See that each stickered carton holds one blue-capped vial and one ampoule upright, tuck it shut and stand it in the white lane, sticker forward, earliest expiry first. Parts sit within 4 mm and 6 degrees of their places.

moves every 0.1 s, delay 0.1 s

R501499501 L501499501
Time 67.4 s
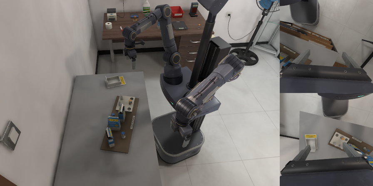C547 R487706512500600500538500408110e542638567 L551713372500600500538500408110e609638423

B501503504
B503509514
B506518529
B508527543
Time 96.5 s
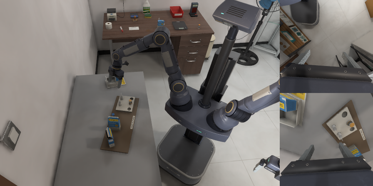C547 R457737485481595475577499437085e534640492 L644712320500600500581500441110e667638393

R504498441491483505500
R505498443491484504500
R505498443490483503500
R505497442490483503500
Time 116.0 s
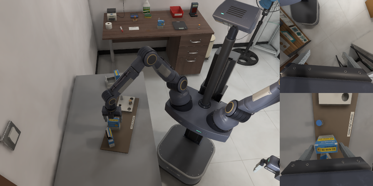C547 R460756424500600500600500494086e513652460 L643712320500600500581500441110e668638393

hold
hold
R501499501499500500480
hold
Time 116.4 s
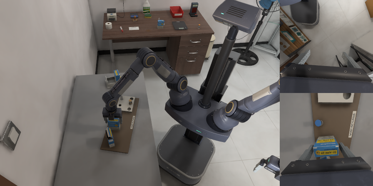C547 R460758424500600500600500494086e512653460 L644712320500600500581500441110e668638393

hold
hold
hold
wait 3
R499483509500504500500
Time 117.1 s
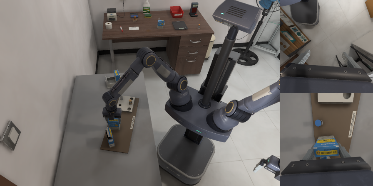C547 R460758424500600499600500494070e512653460 L644712320500600500581500441110e668638393

R498467518500508500500
R497456527500512500500
R497455531500514500500
R496452534500515500500
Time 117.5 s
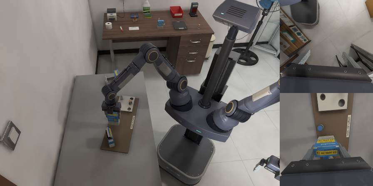C547 R459744432500600499598500481070e519646469 L644712320500600500581500441110e668638393

R496454535501515500500
R496463539501515500500
R495472545500515500500
R494487551500515499500
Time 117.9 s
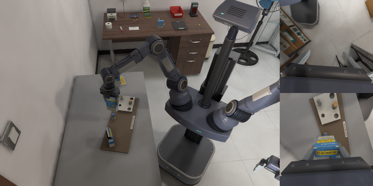C547 R457728445500600500593500462070e525642476 L644712320500600500581500441110e667638393

R494497555500515499500
R494503557500515500500
R494503557500515500500
R494503558501515500500
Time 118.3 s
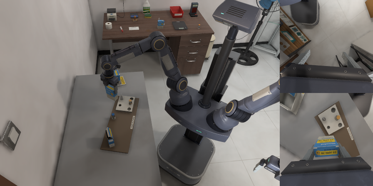C547 R454726471501600499580499440070e527641483 L643712320500600500581500441110e667638393

R493503558501515500500
R493504558501515501500
R494503559500516501500
R494503559500516500500
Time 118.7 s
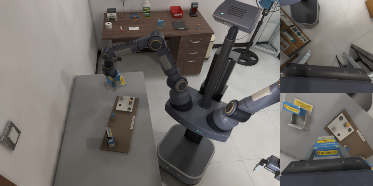C547 R452727492501600500567500426070e525643484 L643712320500600500581500441110e667638393

R494503559500515500500
R494504558500515500500
R494503557501515501500
R494503558501515500500e474522509
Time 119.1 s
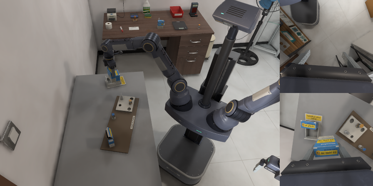C547 R449729520501600499546499411070e515650488 L643712320500600500581500441110e667638393

R494503554500514500500
R497502534500509500500
R500500513
hold
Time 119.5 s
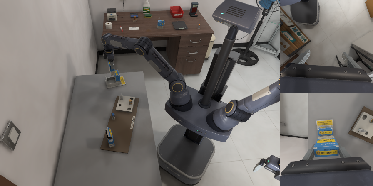C547 R447730538501600499531499405070e508657492 L643712320500600500581500441110e667639393

hold
hold
hold
hold
R502498499
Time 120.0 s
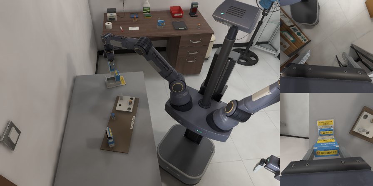C547 R447730538501600500531500405070e508657492 L643712320500600500581500441110e667639393

hold
hold
hold
R499510500500500501500
R498521500
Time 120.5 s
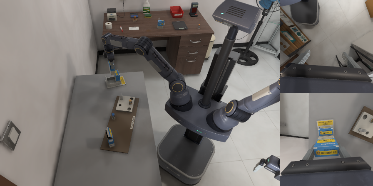C547 R447730537500600500531500405070e508656492 L643712320500600500581500441110e667638393

R499530500
R500534500
R501533500
R502531501
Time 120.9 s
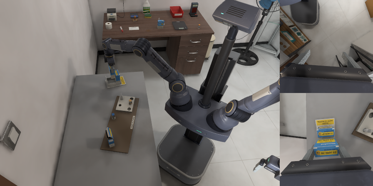C547 R446744537500600500531500405070e504660492 L643712320500600500581500441110e667639393

R503528501
R503526501
R502520501
R501513501
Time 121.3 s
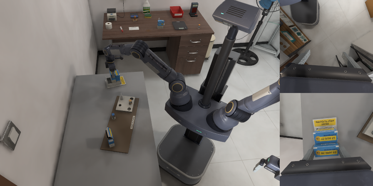C547 R447756537500600500531500405070e501664493 L643712320500600500581500441110e667639393

R501506500
R501502500
hold
hold
